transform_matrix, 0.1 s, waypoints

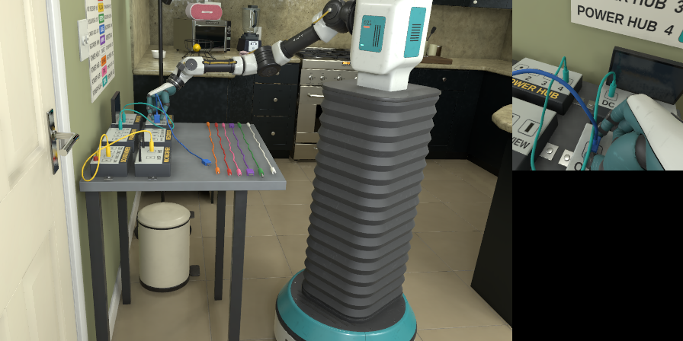R 497 -602 913, 27 39 -88, 83 -56 0, 5, tips 16 34 124, 16 63 125, 6 45 63, -10 43 56, -22 42 51. Base. Camera 1391 872 1338, -65 -68 -34, -73 68 6
matrix: 0.490 0.830 0.266 0.497 0.731 -0.557 0.394 -0.602 0.476 0.001 -0.880 0.913; gripper: 0.005; thumb: 0.016 0.034 0.124; index: 0.016 0.063 0.125; middle: 0.006 0.045 0.063; ring: -0.010 0.043 0.056; little: -0.022 0.042 0.051
base: 0.000 0.000 0.000

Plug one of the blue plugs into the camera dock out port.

matrix: 0.491 0.831 0.262 0.499 0.730 -0.557 0.396 -0.603 0.475 -0.003 -0.880 0.913; gripper: 0.000; thumb: 0.017 0.044 0.120; index: 0.017 0.052 0.122; ring: -0.010 0.042 0.056; little: -0.021 0.042 0.051
base: 0.000 0.000 -0.001
